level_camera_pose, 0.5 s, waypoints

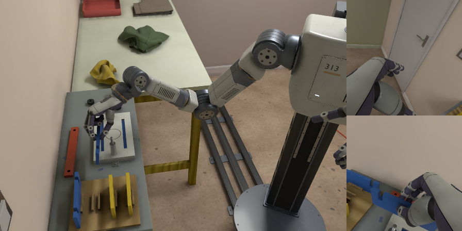R -235 700 727, -12 88 -46, -94 -26 -24, 4, tips 17 40 122, 22 61 125, 4 58 122, -10 40 66, -21 39 60. L 332 453 474, -83 56 -4, -3 2 100, 96, tips 15 12 123, 21 -106 124, 4 -106 125, -13 -107 122, -28 -104 102. Base. Camera 811, 1 64 77, 100 -1 0
R441675432488588454406474476004t500500500i500500500m500500500r500500500l500500500 L583613369417556496497502600096t500500500i500500500m500500500r500500500l500500500 B500500500

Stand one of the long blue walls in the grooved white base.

R440680456480586453410465474000t502519491i500491497m501492496l500499500 L583613369417556496497503600096
